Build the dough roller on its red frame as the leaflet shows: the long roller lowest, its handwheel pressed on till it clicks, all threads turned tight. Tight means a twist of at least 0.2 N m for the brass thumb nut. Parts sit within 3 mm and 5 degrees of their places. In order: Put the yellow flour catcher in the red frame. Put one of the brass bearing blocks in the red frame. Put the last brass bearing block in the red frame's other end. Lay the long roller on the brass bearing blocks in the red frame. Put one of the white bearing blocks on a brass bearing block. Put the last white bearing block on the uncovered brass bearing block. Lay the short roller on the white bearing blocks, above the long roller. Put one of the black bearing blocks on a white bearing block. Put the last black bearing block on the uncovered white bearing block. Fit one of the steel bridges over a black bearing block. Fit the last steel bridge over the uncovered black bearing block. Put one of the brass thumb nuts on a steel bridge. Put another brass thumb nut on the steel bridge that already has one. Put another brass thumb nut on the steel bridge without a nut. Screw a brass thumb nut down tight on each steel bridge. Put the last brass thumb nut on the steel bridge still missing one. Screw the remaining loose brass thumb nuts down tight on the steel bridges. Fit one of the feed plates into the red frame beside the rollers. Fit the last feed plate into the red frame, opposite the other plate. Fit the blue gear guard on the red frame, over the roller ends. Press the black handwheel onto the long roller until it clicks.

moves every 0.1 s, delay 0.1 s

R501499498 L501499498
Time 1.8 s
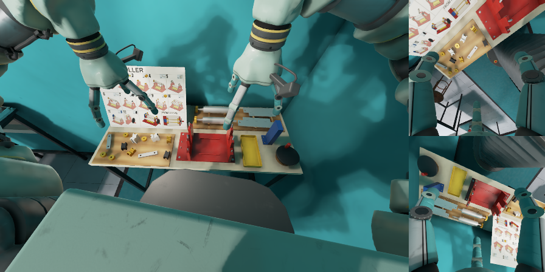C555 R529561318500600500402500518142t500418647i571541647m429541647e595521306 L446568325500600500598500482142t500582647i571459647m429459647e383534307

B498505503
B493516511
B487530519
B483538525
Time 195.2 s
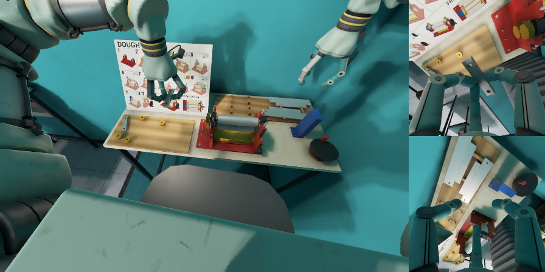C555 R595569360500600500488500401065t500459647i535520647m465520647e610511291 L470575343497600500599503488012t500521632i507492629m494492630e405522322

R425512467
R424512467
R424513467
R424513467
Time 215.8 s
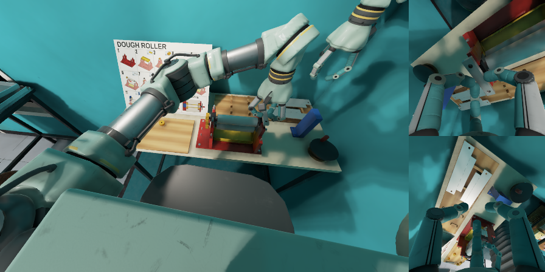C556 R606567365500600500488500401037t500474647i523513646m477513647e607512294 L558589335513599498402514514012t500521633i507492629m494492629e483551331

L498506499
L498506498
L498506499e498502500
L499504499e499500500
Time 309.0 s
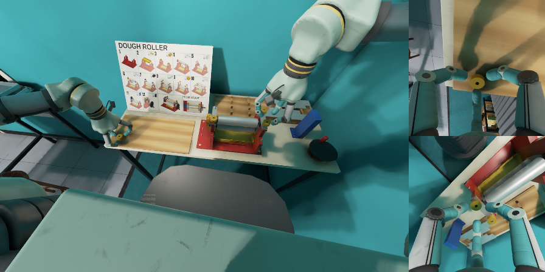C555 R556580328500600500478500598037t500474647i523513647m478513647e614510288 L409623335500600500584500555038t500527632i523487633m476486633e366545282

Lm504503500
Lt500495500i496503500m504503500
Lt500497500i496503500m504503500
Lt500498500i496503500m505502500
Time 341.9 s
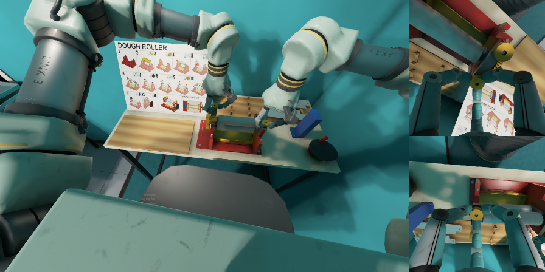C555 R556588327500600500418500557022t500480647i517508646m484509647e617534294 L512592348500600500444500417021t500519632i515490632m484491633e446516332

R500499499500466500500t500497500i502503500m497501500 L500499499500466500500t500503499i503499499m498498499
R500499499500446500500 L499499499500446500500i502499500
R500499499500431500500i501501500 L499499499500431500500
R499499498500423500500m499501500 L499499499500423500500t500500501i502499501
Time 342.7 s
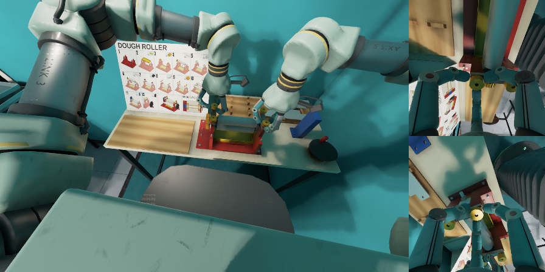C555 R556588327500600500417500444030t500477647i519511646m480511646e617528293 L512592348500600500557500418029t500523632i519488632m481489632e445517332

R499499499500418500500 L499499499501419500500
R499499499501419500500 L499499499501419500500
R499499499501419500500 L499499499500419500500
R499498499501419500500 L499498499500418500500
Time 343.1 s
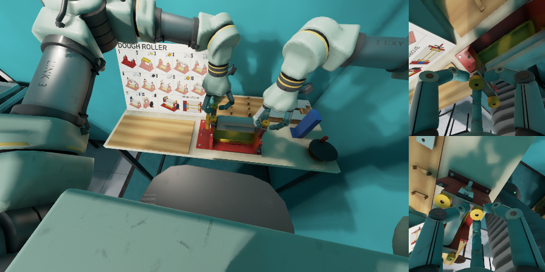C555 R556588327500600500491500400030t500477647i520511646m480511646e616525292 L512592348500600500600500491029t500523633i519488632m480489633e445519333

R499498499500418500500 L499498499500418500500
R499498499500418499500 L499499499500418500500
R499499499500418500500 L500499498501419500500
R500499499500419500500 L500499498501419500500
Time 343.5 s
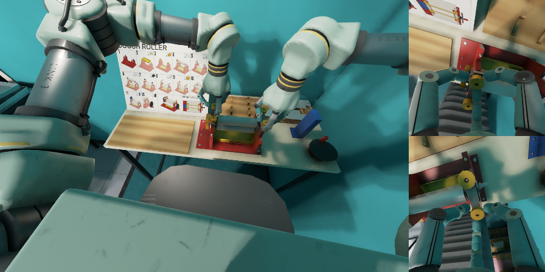C555 R555588327500600500570500429030t500477647i520511646m480511646e616521291 L512592348500600500571500571029t500523633i519488632m481489633e444521334

R500499499500419500500 L499499499501419500500
R500499499500419500500 L499499499500418500500
R499499499500419500500 L499499499500418500500
R499498499500418500500e496490499 L499499499500418500500
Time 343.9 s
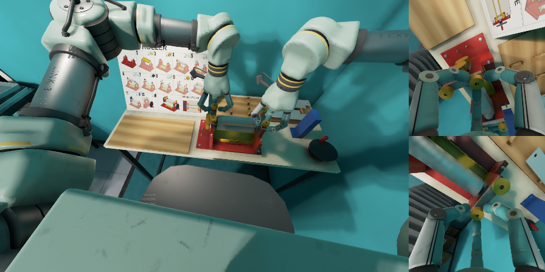C555 R556588327500600500600500508030t500477647i520511646m480511646e615518291 L512592348500600500491500600029t500523633i519488632m481489633e444524334

R499498499500418500500 L500498499500419500500
R499498499500418500500 L500499499500419500500e500518504
R499499499500419500500 L500499499500419500500
R499499499500419500500 L499499499501418500500
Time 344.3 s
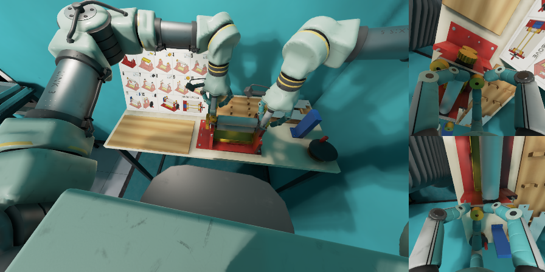C555 R556588327500600500558500582030t500477647i520511646m480511646e614515290 L512592348500600500418500557029t500523633i519489632m481489633e443527335

R500499499500425500500t500505500i496498500m504498500 L499499499501425500500t500495500i496502500m504502500
R500498499500436500500 L499499498501436500500
R500499498500454500500t500505500i496498500m504498500 L499499499500455500500t500495500i496503500m504503500
Rt500501500i496498500m504498500 L499499498500473500500t500501500i496503500m502501500
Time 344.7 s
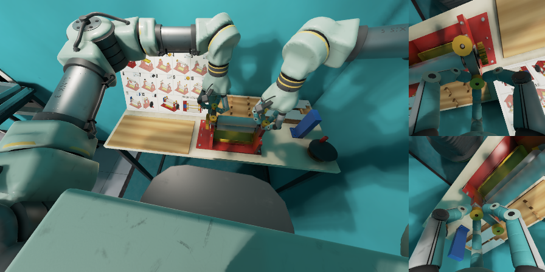C555 R556588327500600500483500599023t500481647i517510647m483510646e613513290 L512592348500600500402500483023t500519633i517490633m483490633e443532336

R499499499500488500500t500503499i498498499m503499499 Lt500499498i498501498m502502498
Rt500507497i493495496m509495496 L500499498500496500500t500496496i494503495m506504495
Rt500511495i489493494m512494493 Lt500494496i493504495m508505494
hold
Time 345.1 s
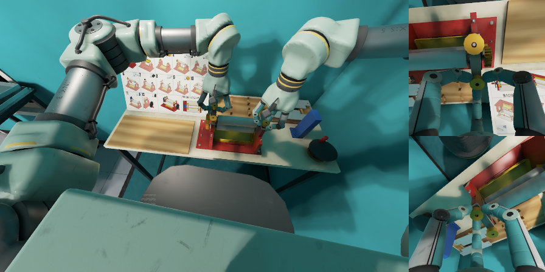C555 R556589327500600500468500595021t500482647i515509646m484509646e613513290 L512592348500600500406500467021t500519632i515492632m484491632e443534336

R499498499501504500500t500512495i488493494m513493493 L500498499500504500500t500494497i492504496m509505495
R499498499501522500500t500517491i481490488m520489488 L500498499500521500500t500490495i488506492m513508491
R500498499501543500500t500518491i480489487m522488487 L500498499500542500500t500489494i486507491m515508490
R500498499500560500500t500519490i478489486m523486485 L499498499500559500500i486507490
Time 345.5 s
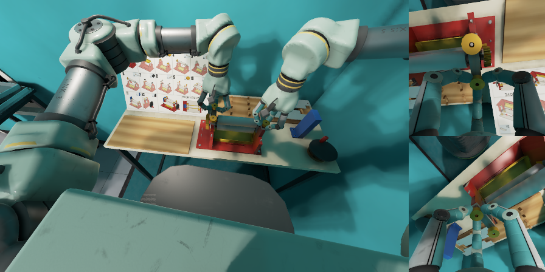C555 R556589327500600500477500597019t500483646i515507646m484509646e613513290 L512592348500600500403500476019t500518632i515491632m484492632e443534336

R499498499500569500500t500520489i476489485m524485484 L500498499500567500500i487508490
R499498499500572500500t500520489i475489484m524484483 L499498499500570500500t500489493i486509489m516507489
R499498499500573500500t500522487i473488482m526483481e500505502 L500498499500571500500t500488492i484510487m517508487
R500498499500573500500t500523487i472487481m527482480 L499498499500571500500t500486491i482510486m518509486
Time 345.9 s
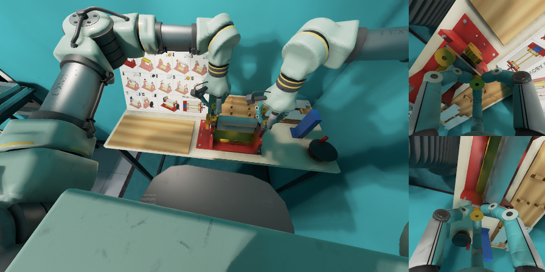C556 R556589327500600500547500588018t500483646i515507646m485509646e614515290 L512592348499600500410500544019t500518632i515492631m485492631e443530336

R500498499500573500500 L500498499500571500500
R500498499500573500500 L500498499500571500500
R500498498500573500500t500522487 L500498499500571500500t500487492i483511486
R500498498500573500500 L500498499500571500500
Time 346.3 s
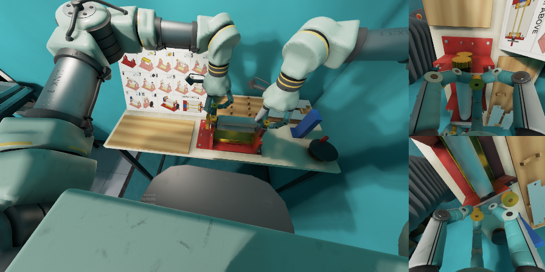C556 R556588327500600500595500530018t500484646i515507646m485510646e614516290 L512592348499600500466500594018t500517632i514491631m485492631e444526335

R499498498500572500500 L500498499500571500500
R499498498500572500500 L500498499500571500500
R499498498500573500500i471488480 L500498499500571500500
R499498498500573500500 L500498499500571500500
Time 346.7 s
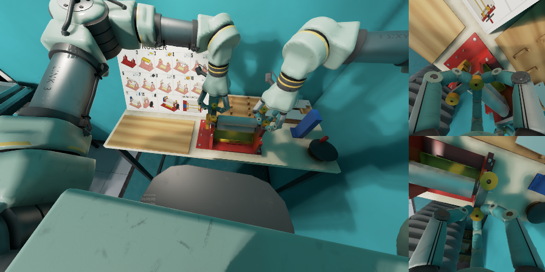C556 R556589327500600500589500454018t500484646i515507646m485510646e615519291 L512592348500600500540500592018t500517632i515491631m485492631e444523334

R499498498500573500500 L500498499500571500500
R499498498500573500500 L500498499499571500500
R498498498500570500500 L499498499500568500500
R498498498500558500500m527481479 L500498499500557500500
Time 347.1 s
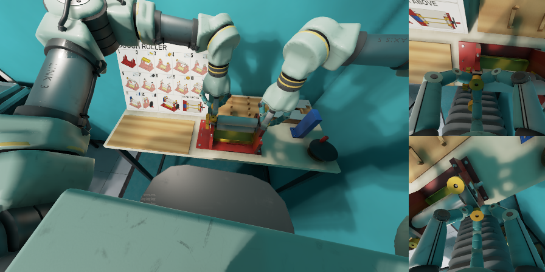C556 R556589327500600500531500405018t500484646i515508646m485510646e616522291 L512592348500600500592500539018t500517632i515491631m485492631e444521333

R498498498500544500500 L499498499500544500500
R498498498500533500500 L499498499500534500500
R498498498500527500500e498501502 L500497499500528500500t500488492i483512485m519509486
R498498498500525500500i471489480 L500497499500526500500
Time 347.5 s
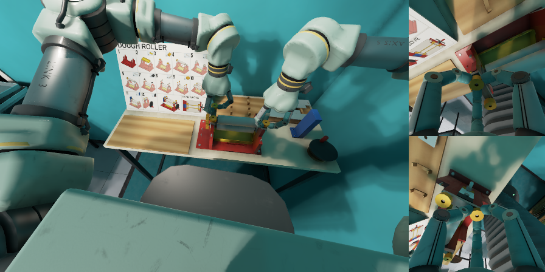C556 R556589327500600500481500402018t500484646i515508645m485509646e616525292 L512592348500600500600500490018t500517632i514491631m485492631e444519333

R497498498500525500500 L500498499500526500500
R497498498500525500500 L500498499500526500500
R497498498500525500500 L500498499500526500500
R497498499500524500500 L500497499500526500500
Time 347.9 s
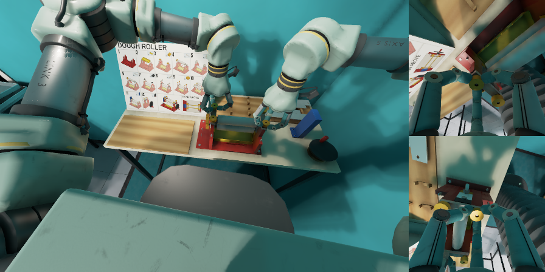C556 R556589327500600500455500410018t500484646i515508645m485509646e616525292 L512592348500600500593500463018t500517632i515491631m485492631e445519333

R497498499500524500500 L500498499500526500500
R497498499500524500500 L500498499500526500500
R497498499500524500500 L500498499500525500500
R497498499500524500500i470490481m526480480 L500498499500525500500
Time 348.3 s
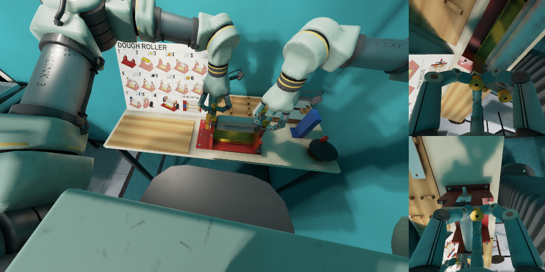C555 R556589327500600500434500425018t500484646i515508645m485509646e616526292 L512592348500600500579500439018t500517632i514491631m484492632e445518333

R498498499500525500500 L500497499500526500500
R498498499501525500500 L500497499500526500500i483513486m520507486
R498498499501525500500 L500497499500526500500
R497498499501525500500 L500498499500526500500
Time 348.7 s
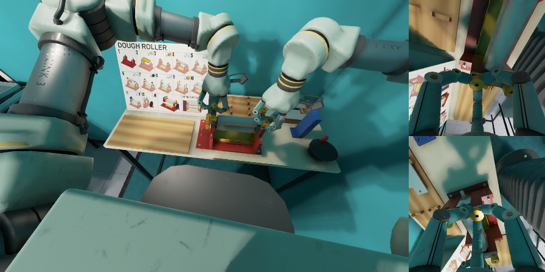C555 R556589327500600500416500445018t500484646i515507645m485510646e617527292 L512592348500600500559500420018t500517632i514490631m484493632e445518332

R498498499500524500500i469492480m525479479 L500498499500525500500
R498498499500520500500 L500498499500521500500
R498498499500515500500 L500497499500516500500i485515485m521506485
R498498500500511500500i468494481m525477479 L500497499500512500500
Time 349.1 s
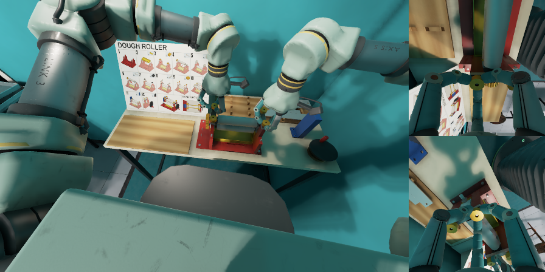C555 R556589327500600500406500467018t500484646i515506645m486511645e617529292 L512592348500600500538500407018t500517632i512489631m484493632e445517332

R498498499500509500500 L499498498500510500500
R498497499500508500500 L499498498500509500500i487516487m518509487
R498498499500508500500t500521488i468496481m524475479 L499498498500509500500
R498498500500509500500 L499498498500509500500
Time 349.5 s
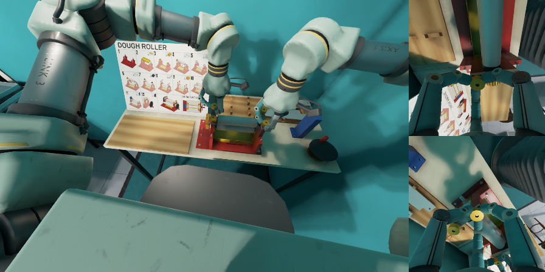C556 R556589327500600500403500477018t500484646i516506645m486511645e617529292 L512592348500600500527500404018t500517632i512489631m486490631e445517332

R498498500501509500500 L499498498500509500500
R498498500501509500500 L499498498500509500500i488517486m518510487
R498498500501508500500i467497481m523474479 L499498498500509500500
R498498500500508500500 L499498498500509500500
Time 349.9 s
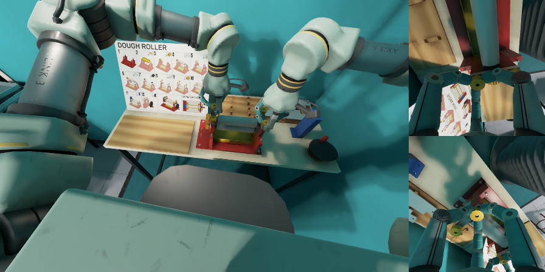C556 R556589327500600500401500485018t500484646i516506645m486511645e617530293 L512592349500600500518500402018t500518632i512490631m486490631e445517332

R498498500500509500500 L499498498500509500500
R499499499500499500500i467498481m522473479 L499499499500499500500
L499499499500496500500
hold
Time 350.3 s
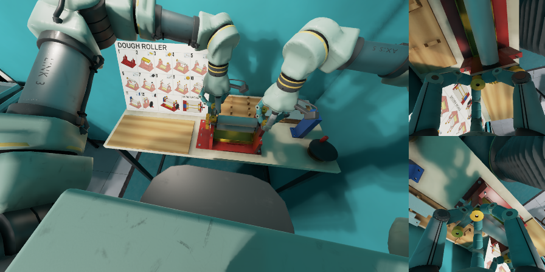C556 R556589327500600500400500490018t500484646i515506645m486511646e617530293 L512592349500600499513500401017t500518632i512490631m486490631e445517332

Rt501521488i467499481 Li489518486m517510487
hold
L499498498501502500500
L499497497501508500500
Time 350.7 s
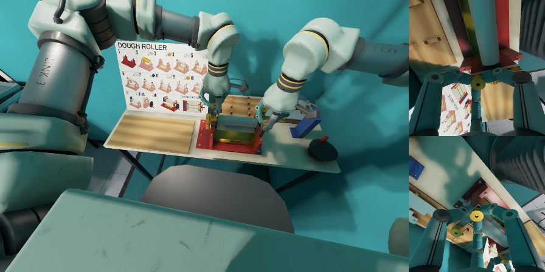C555 R556589327500600500401500487018t500484646i514508645m485511646e617530293 L512592349500600499517499401017t500518632i512491631m487491631e445517332

Rt501522488i475490484m523472477 L499497497501515500500
Ri498485497 L499497497501520500500
Rt500522487i502484498m522492486 L499497497501523499500
Rt500521488m521504491 L499497497500524499500
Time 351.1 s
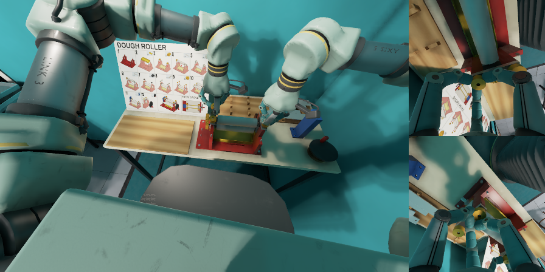C556 R556589327500600500401500488014t500487645i486510632m491489637e617530292 L512592348499600500503500400018t500519632i512491631m486492631e445516331

Ri503484499 L499497497500523500500
Rt500523487i502484498m522503490 L499497497500518500500
R499498498500500500500t500524487i501483497m523502489 L498498498500500500500t500485490i490518486
Rt500525486i499482496m524501488
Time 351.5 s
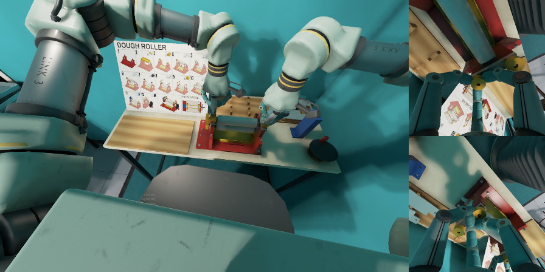C556 R556589327500600500401500488013t500487646i486510633m492490639e617530292 L512592348500600500482500402018t500519632i511490631m485493631e445516331

R498499498t500527485i498481495m525500486
Ri497483494m526499484
Rt500525485
R498498499500500500500i497483493 L498499499500500500500i490519487m517508488
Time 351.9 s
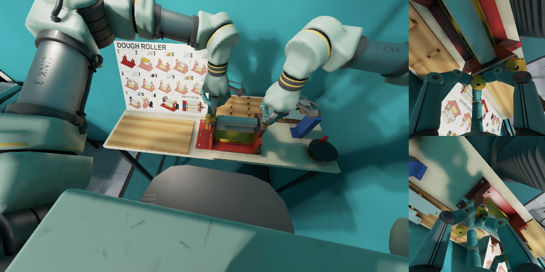C556 R557588328500600501401500489009t500491646i486507635m493490641e617530292 L512592348500600499489499401018t500519632i512491631m486492631e444516332

Rm526499483
Rt500524484
Ri496484493m527499483
hold
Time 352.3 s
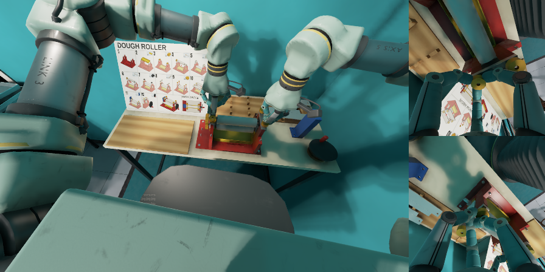C556 R558588328500600501401500489008t500493646i486505635m491489641e617530292 L512592349500600499489499401018t500519632i512491631m486492631e445517332

Ri495487493m527498483 Lt500487491i492516489m514507490
R494499498t500515489i501490496m522502487 L498498498t500494497i495506497m506503497
R492499497t500498497i517500506m506511498 L498498498501501499500t500501500i500500501m500500501
R492499497500498500500t500483501i532510511m489521504 Lt500502500i501499500m499499500
Rt500482502i535513512m485523505 L498499498t500503499i503500499m498499499
Ri536515512 Lt500503499i504499499m497498499
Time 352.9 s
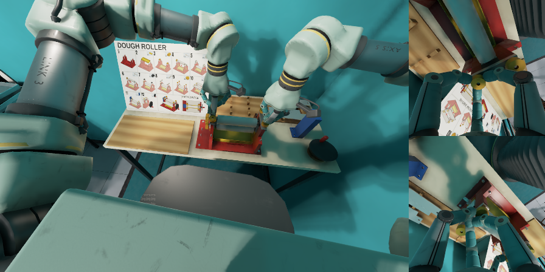C556 R557588328500600502401500489009t500488644i491503634m487491641e617530292 L512592349500600500489500401021t500521633i513489632m484492632e444516332

Ri539518514 Lt500504500i507498500m495497500
Rt500498500i544520515m499505501 Lt500504500i507498501m496497501
Ri549522515 Li504499501
R496492488i554524515 L496488496t500504501i503499501m498498501
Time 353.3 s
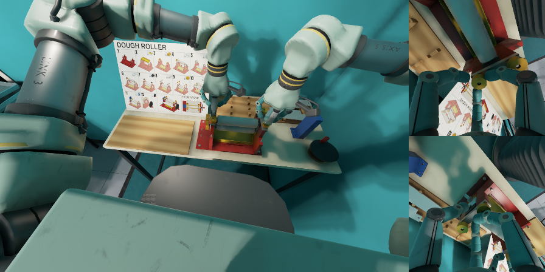C556 R557588329500600502401500489022t500474647i498503634m475512646e617530291 L512592348500600500488500401031t500525632i519488631m480489632e444516331

R496483487t500499500i559526513m500501500 L492477494t500504501
R496472487t500491500i569531508m492504500 L475472492t500504501
R495461487t500483500i576534502m486508500 L453474489t500499500
R498464499t500477500i546523493m480512500 L432481487m499500500
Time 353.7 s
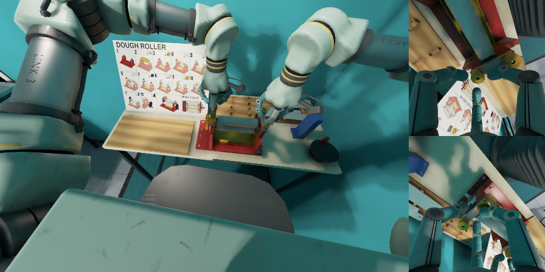C556 R556584327500600501401500488046t500471647i530516647m474515647e616527290 L510588347500600500488500401037t500529633i522487632m478487633e442513329

R499467508t500475500i503505499m478513500 L420487489t500497500
R499476509t500481500i485497504m483510500 L414490490
R500483506i483495504 L412489488
R500489501i490496502 L412488485
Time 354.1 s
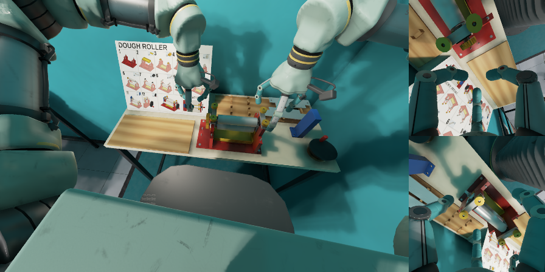C555 R557574330500600501401500488110t500442647i564535645m451528647e616521292 L488582345501600500488500401036t500526633i522487632m478487633e422511325

L413487483500501500500
Ri498499500 L416488483
L420488485
L431490488
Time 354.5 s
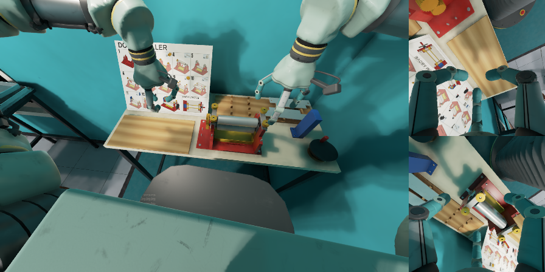C555 R557572330500600501401500488108t500438647i555531646m447531647e615520291 L461579341501600501488501401035t500526633i522487632m478487633e397512312

L444492490
L461494493
L475495495
L486496497
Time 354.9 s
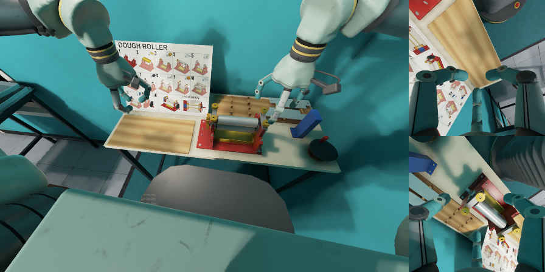C555 R557572330500600500401500488108t500438647i554531646m447531647e616520291 L442577338502600500487500401036t500526633i522487632m478487633e382516299

hold
hold
hold
hold
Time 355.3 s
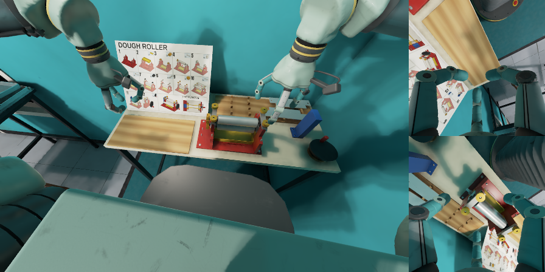C555 R557572330500600500401500488108t500438647i554531646m447531647e615520291 L438576337501600500487500401036t500526633i522487632m478487633e380516296

hold
hold
R501499499 L501499499
R502499499
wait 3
L501499498
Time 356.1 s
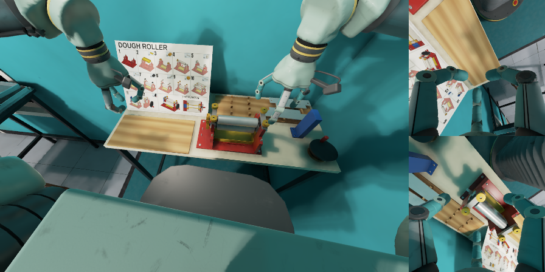C555 R557572330500600500401500488108t500438647i554531646m447531647e616520291 L438576337501600500487500401036t500526633i522487632m478487633e380516297

hold
B501501503
B506504515
B512510533
B519515550
B522519561
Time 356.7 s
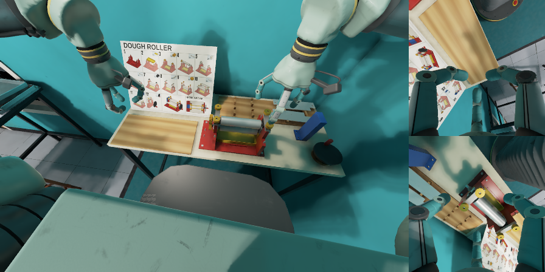C555 R557572331500600501401500488108t500438647i554531646m447531647e614520293 L438576338500600501487501401036t500526633i522487632m478487633e379516298

B523519563
B520517556
B515512541
B508507522
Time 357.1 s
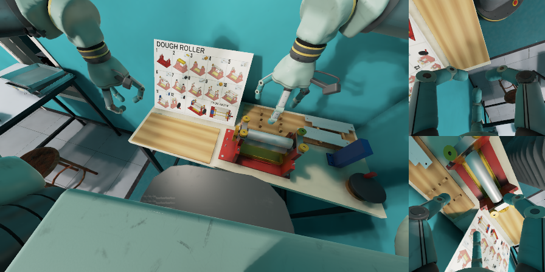C556 R557572330501600500401501488108t500438647i554531646m447531647e616520290 L438577337501600500487500401036t500526633i522487632m478487633e381516295

hold
hold
hold
hold
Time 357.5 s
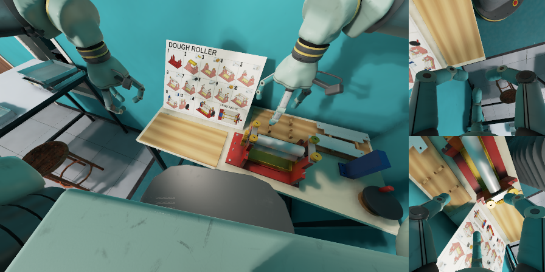C555 R558572330500600501401500488108t500438647i554531646m447531647e616520291 L439576337501600500487500401036t500526633i522487632m478487633e380516297

hold
hold
hold
hold
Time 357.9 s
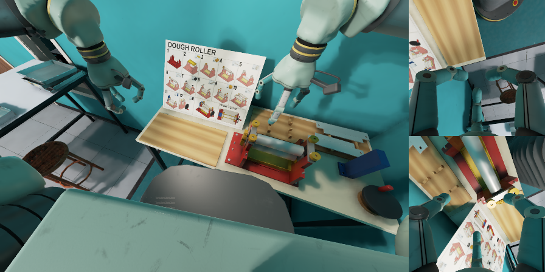C555 R557572330500600500401500488108t500438647i554531646m447531647e616520291 L438576337501600500487500401036t500526633i522487632m478487633e380516296

hold
L501498499
hold
hold
